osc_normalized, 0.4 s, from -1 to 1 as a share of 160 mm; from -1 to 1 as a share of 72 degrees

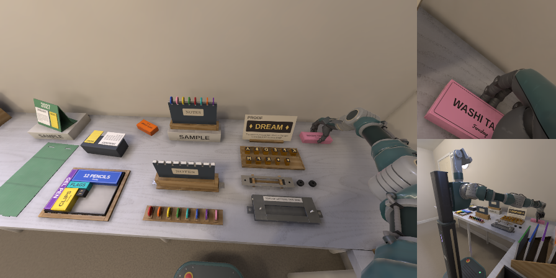R 688 -508 29, 0 0 -100, 100 0 0, 50, tips 15 13 125, 24 78 126, 7 78 125, -10 40 65, -21 39 59. Base. Camera 133 -1 594, 67 4 -75, 6 -100 0

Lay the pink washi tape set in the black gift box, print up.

[-0.007, 0.013, 0.139, 0.000, 0.000, 0.000, 0.32, 0.005, 0.055, -0.014, -0.004, -0.037, -0.003, -0.006, -0.033, -0.008, 0.000, 0.000, -0.022, 0.005, 0.002, -0.029, 0.000, 0.000, 0.000]
